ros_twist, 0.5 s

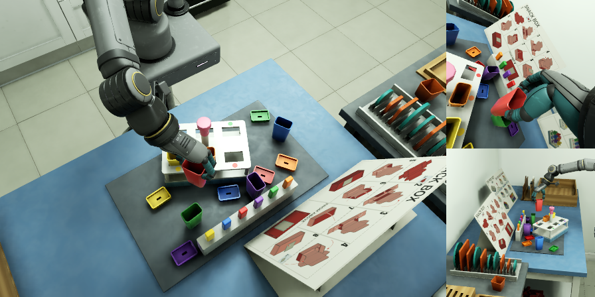R 554 -135 210, 0 -1 -100, 87 49 0, 42, tips 13 9 105, 18 64 105, 3 64 106. Base. Camera 817 -258 785, -40 29 -87, 56 83 2

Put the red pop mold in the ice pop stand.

twist: {linear: {x: -0.037, y: 0.180, z: -0.042}, angular: {x: 0.02, y: 0.00, z: 0.80}}
gripper: {position: 0.027}
thumb: {thumb_x: 0.000, thumb_y: 0.000, thumb_z: 0.000}
index: {index_x: 0.000, index_y: 0.000, index_z: 0.000}
middle: {middle_x: 0.000, middle_y: 0.000, middle_z: 0.000}
cmd_vel: {linear: {x: 0.000, y: 0.000}, angular: {z: 0.000}}
